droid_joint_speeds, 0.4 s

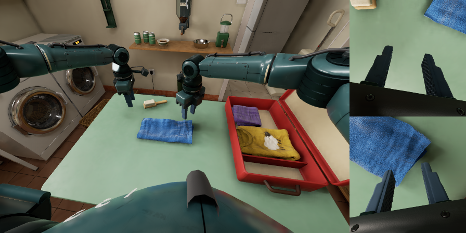R joints 97 5 -108 69 103 -76 12, 516 13 111, 0 1 -100, 76 -65 0, 38. L joints 101 41 -113 76 102 -77 -48, 552 284 118, 0 1 -100, -98 -19 0, 42. Torso joints 377. Base. Head 9 46. Camera 109 12 507, 69 10 -72, 15 -99 0

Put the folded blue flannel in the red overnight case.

[-0.01, -0.20, -0.01, -0.09, 0.02, 0.01, 0.75, 0.61, 0.03, -0.01, 0.02, -0.04, 0.02, -0.05, 0.12, 0.61, -0.001, 0.000, 0.000, 0.000, 0.00, 0.00]
